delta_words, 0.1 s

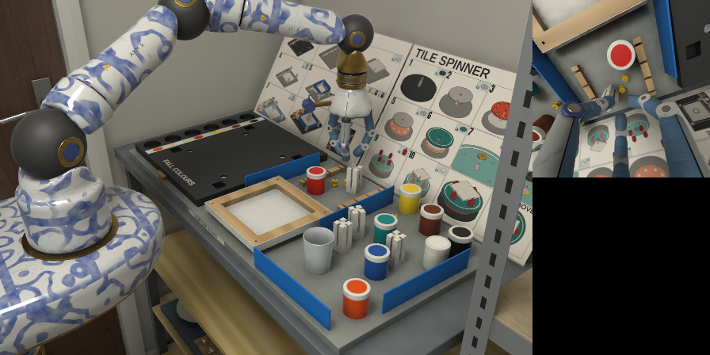R 161 538 1060, 0 100 0, 31 0 95, 23, tips 0 -19 147, 17 10 147, -17 9 147. Base. Camera 644, -1 49 87, 100 3 0

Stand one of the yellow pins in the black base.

R down 1 away 4 cw 6 open 1t500500500i500500500m499500500 B500500500
